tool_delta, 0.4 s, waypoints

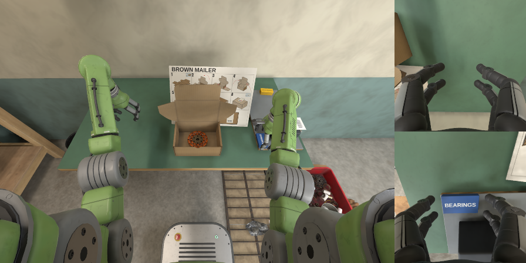R 324 652 426, 0 100 0, 0 0 100, 95, tips 18 -56 147, 18 55 147, -18 56 147, -18 -55 147. L -311 527 465, -1 99 14, -100 0 -1, 60, tips 18 38 147, 18 -38 146, -18 -38 146, -18 37 146. Base. Head 0 54. Camera 696, 0 81 58, 100 0 0

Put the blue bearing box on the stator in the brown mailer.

R500500508500500500501t500500500i500500500m500500500r500500500 L500500500500500500501t500500500i500500500m500500500r500500500
